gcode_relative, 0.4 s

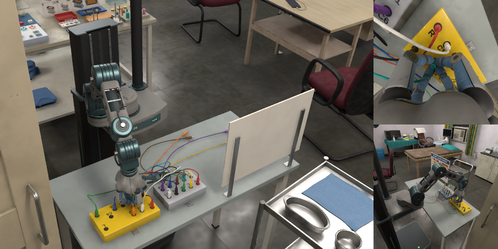R 530 -270 62, -5 5 -100, 1 -100 -5, 10, tips 0 -20 156, 12 0 155, 0 10 154, -14 0 154. Base. Camera 1520 -892 1289, -60 53 -60, 63 77 5

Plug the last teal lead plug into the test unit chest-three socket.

G91 G1 X0.1 Y1.0 Z35.9 A-3.3 B-5.1 C0.2 S48.6
M100 (thumb) 0.0 -7.3 0.4
M100 (index) 7.6 0.0 1.0
M100 (middle) 0.0 11.9 1.1
M100 (ring) -7.6 0.0 0.6
